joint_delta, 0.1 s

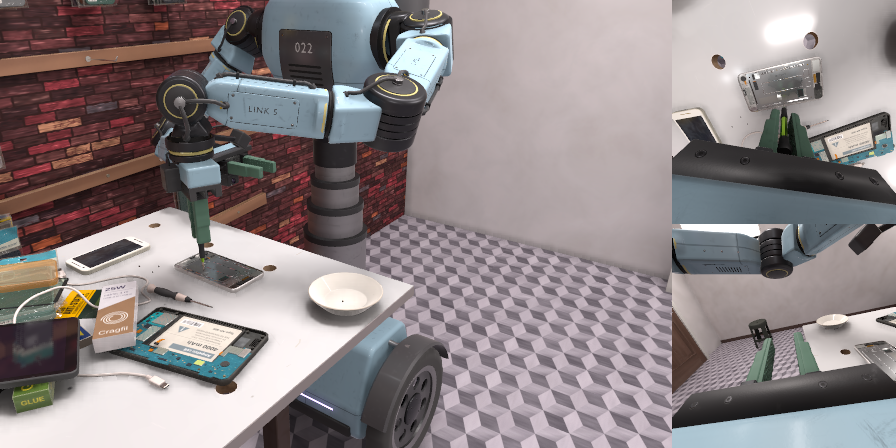R joints 27 31 -54 113 -66 36 -70, 325 69 119, -5 100 0, 100 5 -1, 28. L joints 74 22 -71 75 73 -99 24, 533 128 81, -1 0 -100, 42 91 -1, 14. Torso joints 193. Camera 1041 752 427, -75 -54 -39, -58 81 0

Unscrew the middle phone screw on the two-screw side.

R500500500500500500500501 L497497499495497504498486
